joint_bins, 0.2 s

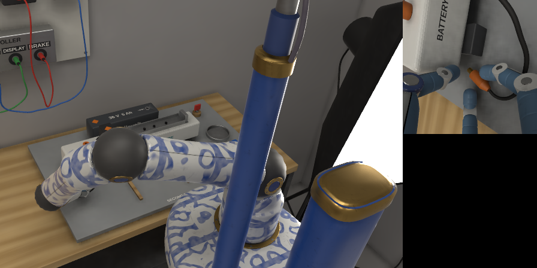R joints -88 63 -36 102 -40 33 -48, 463 304 869, 71 -37 -60, -54 27 -80, 28, tips 0 -22 147, 19 11 147, -19 11 147. Torso joints 581. Base. Camera -475 548 1797, 65 -46 -61, -50 -86 11

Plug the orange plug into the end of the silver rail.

129 130 128 128 127 125 129 50 128 128 128 128 128 128 128 128 128 128 128 128 128
